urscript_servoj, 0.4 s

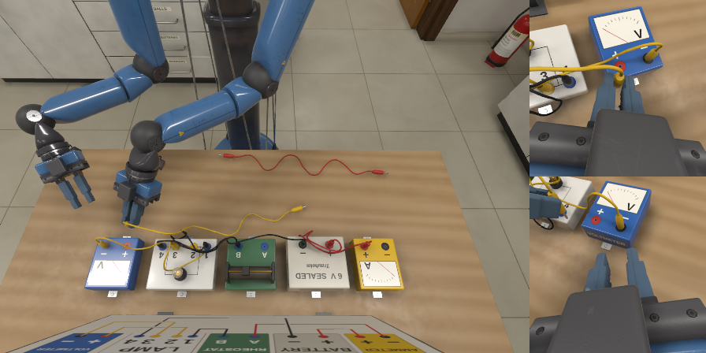R joints 45 -4 105 52 -85 -72, 473 -359 925, 70 41 -59, 51 -86 1, 23. L joints -50 20 80 -16 -60 27, 523 -222 924, 60 -33 -72, -44 -90 4, 11. Torso joints 731. Base. Camera 754 112 1577, -48 0 -88, -1 100 0
servoj([0.7807, -0.0631, 1.8284, 0.9031, -1.4778, -1.2647]) # right
rq_move(192) # right
servoj([-0.8673, 0.3443, 1.4047, -0.2874, -1.0387, 0.4791]) # left
rq_move(224) # left
set_torso([0.731])
set_base([0.000, 0.000, 0.0000])

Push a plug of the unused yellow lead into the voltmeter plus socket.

servoj([0.7810, -0.0641, 1.8301, 0.9038, -1.4784, -1.2649]) # right
servoj([-0.8528, 0.4552, 1.1416, -0.3133, -0.8646, 0.4492]) # left
rq_move(254) # left
set_base([0.000, 0.000, 0.0001])
